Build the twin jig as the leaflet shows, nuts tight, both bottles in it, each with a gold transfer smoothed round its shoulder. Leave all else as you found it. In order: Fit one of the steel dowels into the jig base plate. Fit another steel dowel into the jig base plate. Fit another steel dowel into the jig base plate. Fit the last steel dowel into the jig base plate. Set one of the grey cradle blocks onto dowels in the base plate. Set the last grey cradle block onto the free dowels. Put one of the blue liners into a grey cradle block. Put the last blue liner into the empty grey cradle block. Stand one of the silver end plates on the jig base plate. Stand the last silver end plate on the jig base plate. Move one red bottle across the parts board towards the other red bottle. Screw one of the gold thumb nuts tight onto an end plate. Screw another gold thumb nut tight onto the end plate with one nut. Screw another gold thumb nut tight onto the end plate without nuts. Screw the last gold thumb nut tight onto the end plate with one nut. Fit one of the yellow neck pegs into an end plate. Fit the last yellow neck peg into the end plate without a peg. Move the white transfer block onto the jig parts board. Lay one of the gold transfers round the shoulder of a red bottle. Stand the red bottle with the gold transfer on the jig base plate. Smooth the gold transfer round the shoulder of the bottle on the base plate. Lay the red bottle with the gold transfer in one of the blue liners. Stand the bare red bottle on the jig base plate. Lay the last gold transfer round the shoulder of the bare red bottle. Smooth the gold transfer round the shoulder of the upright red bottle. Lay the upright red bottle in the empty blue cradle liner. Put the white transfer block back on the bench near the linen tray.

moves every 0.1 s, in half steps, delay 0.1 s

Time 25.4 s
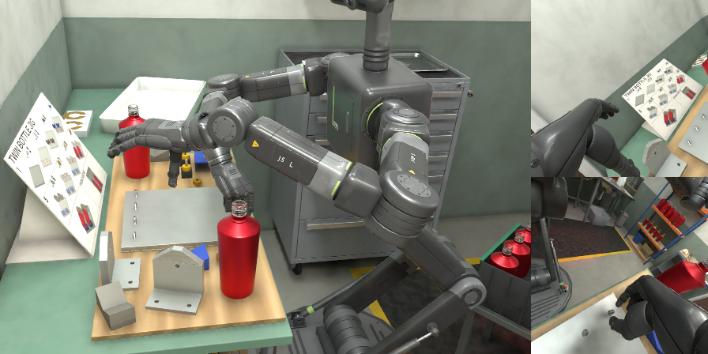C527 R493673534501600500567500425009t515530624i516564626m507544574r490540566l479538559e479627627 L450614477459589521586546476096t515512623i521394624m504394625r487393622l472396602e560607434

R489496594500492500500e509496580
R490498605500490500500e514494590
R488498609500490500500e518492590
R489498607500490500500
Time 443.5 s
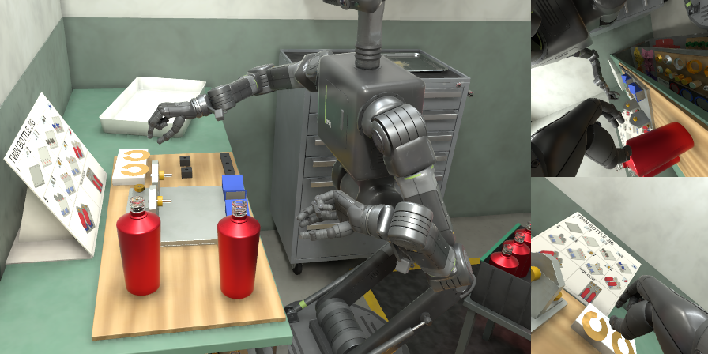C527 R431656605444582484422442476007t515531624i515562625m506544574r490540566l479539560e510637691 L526648479406534503497500400040t515481624i524425626m507426625r490460566l479461559e610679490

B502512488
hold
hold
hold
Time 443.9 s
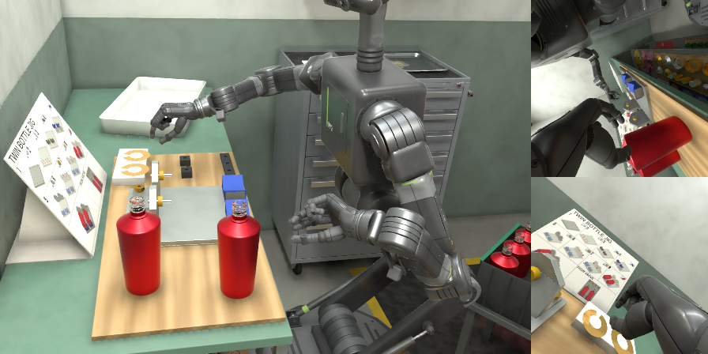C527 R431656606444582485421442478007t515531624i515562625m506544574r490540566l479539560e512637690 L524648478406534505495500400040t515481624i524425626m507426625r490460566l479461559e609679486

hold
hold
hold
hold
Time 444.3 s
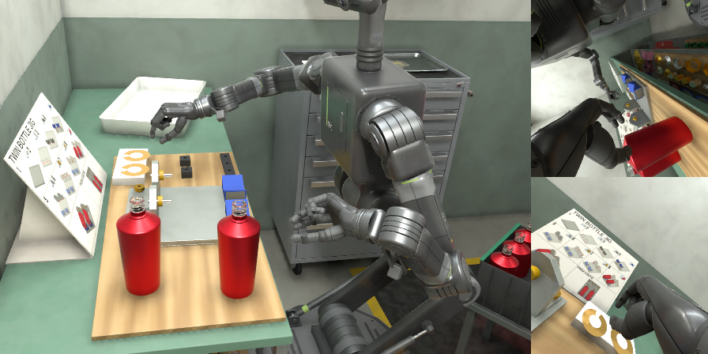C527 R431656605444582485421442478007t515531624i515562625m506544574r490540566l479539560e512637689 L524648477406534505495500400040t515481624i524425626m507426625r490460566l479461559e609679486

hold
L492498497500504500500
L482504491500510500500
L468528484500520500500
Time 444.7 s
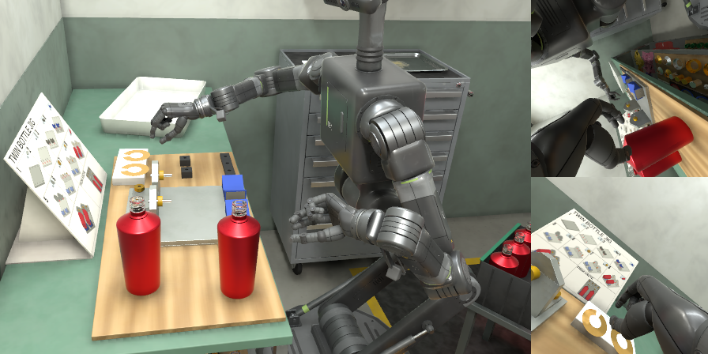C527 R431656606444582485421442478007t515531624i515562625m506544574r490540566l479539560e512637689 L523648477406534508491500400040t515481624i524425626m507426625r490460566l479461559e607679484

L454552479500526500500
L447562476500530500500e466490458
L450560480499528497500e481478446
L459546489499520497500e485480458
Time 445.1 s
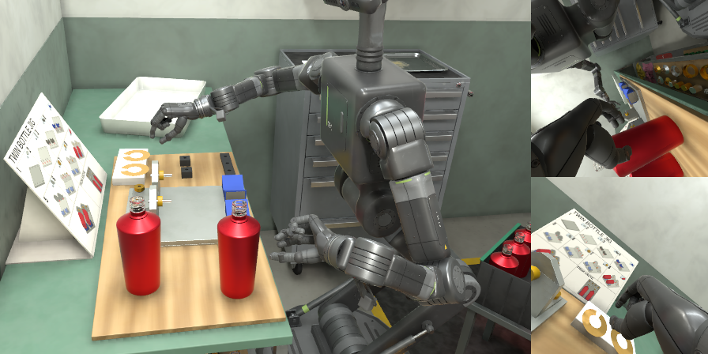C527 R431656605444582485421442478007t515531624i515562625m506544574r490540566l479539560e512637689 L513660473410534527471500404040t515481624i524425626m507426625r490460566l479461559e601677475

L467528498e482494479
L480510503500502500500e489500494
hold
hold
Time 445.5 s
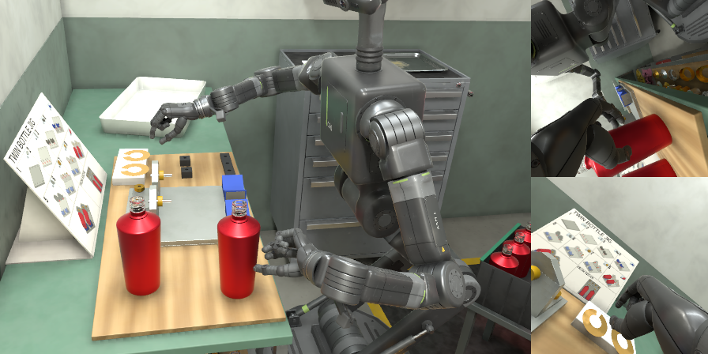C527 R431656605444582485421442478007t515531624i515562625m506544574r490540566l479539560e512637689 L508664474411534531467500406040t515481624i524425626m507426625r490460566l479461559e599676472

hold
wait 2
Lt500501500i500499500
Lt500507501i500491501m500495501r500501505l500501501
Lt500518502i499481502m499484502r499498525l501503513
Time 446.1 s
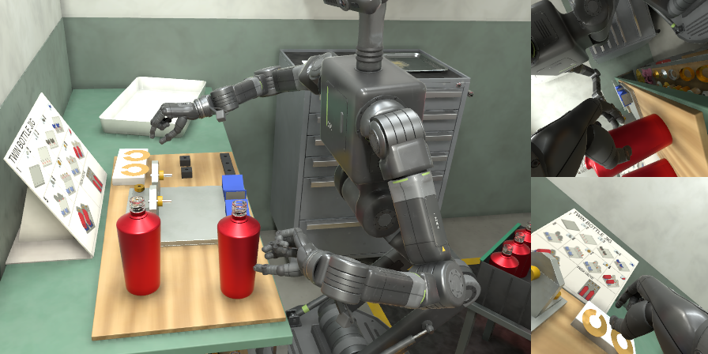C527 R431656606444582485421442478007t515531624i515562625m506544574r490540566l479539560e512637689 L508664473411534531467500406044t515483624i524423626m507425625r490460567l479461560e599676472

Lt500526500i498474499m498475501r496473550l499491538
Lt501523497i497480497m498475499r497442548l494458546
Li498489497m498483498r499442527l491438528
Lm499492499r501465505l495450505
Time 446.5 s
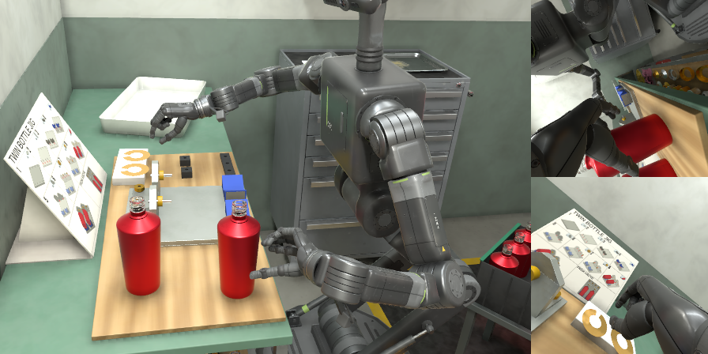C527 R431656606444582485421442478007t515531624i515562625m506544574r490540566l479539560e512637689 L508664473411534531467500406096t515510623i521396625m504396626r487411623l473424610e599676472

Lr501484498l499473493
Li500499500r500491499
Ll500495498
hold
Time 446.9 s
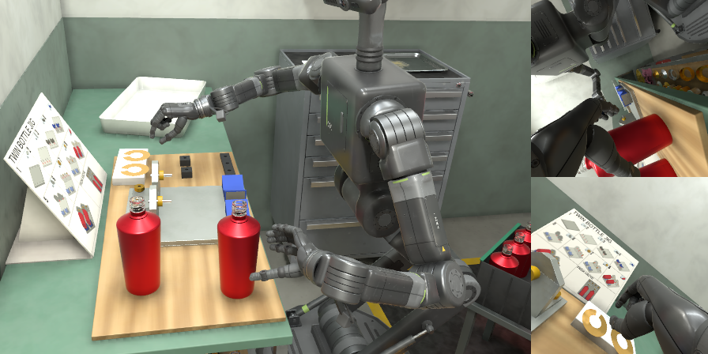C527 R431656605444582485421442478007t515531624i515562625m506544574r490540566l479539560e512637689 L508664473411534531467500406096t515512623i521394624m504393625r488393622l472396603e599676472

hold
hold
Ll500498499
hold
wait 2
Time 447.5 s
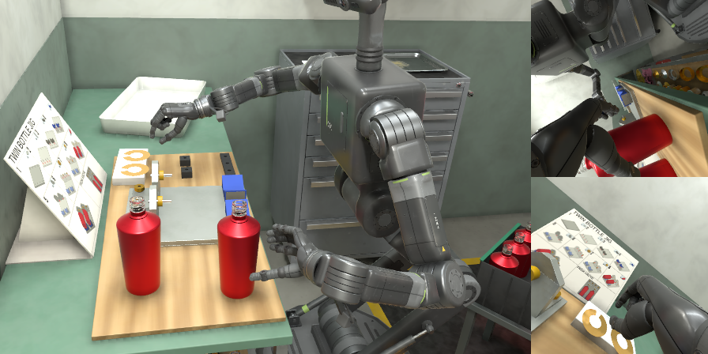C527 R431656605444582485421442478007t515531624i515562625m506544574r490540566l479539560e512637689 L508664473411534531467500406096t515512623i521394624m504393625r488393622l472396602e599676472

L483506505
L468512512
L460514515
L461514514
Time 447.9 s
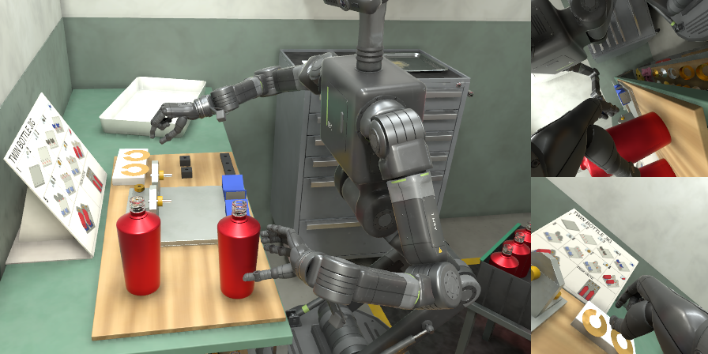C527 R431656606444582485421442478007t515531624i515562625m506544574r490540566l479539560e512637689 L503666475411534531467500406096t515512623i521394624m504393625r488393622l472395602e595677472

L466512511
L469510510
L473510509
L473510509
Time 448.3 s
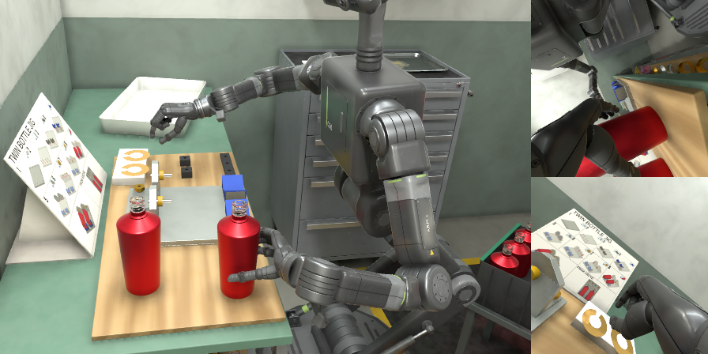C527 R431656605444582485421442478007t515531624i515562625m506544574r490540566l479539560e512637689 L496669478411534531467500406096t515512623i521394624m504393625r488393622l472395602e591678472

L473508509
L476506508
hold
L496502501
